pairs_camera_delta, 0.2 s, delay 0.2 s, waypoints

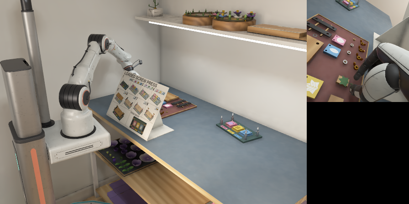R -83 -25 2026, 10 90 43, 51 32 -80, 3, tips 21 49 176, 23 84 178, 9 62 106, -14 57 94, -30 56 85. Base. Camera 799, -1 -92 -38

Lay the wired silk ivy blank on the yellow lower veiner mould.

position x=-3 y=+16 z=+4 rotation rx=+0.1 ry=+0.1 rz=+0.0 grip=-1 thumb thumb_x=+0 thumb_y=+0 thumb_z=+0 index index_x=-1 index_y=+0 index_z=+0 middle middle_x=+0 middle_y=+0 middle_z=+0 ring ring_x=+0 ring_y=+0 ring_z=+0 little little_x=+0 little_y=+0 little_z=-1 | base forward=+0 left=+1 turn_left=+0.0
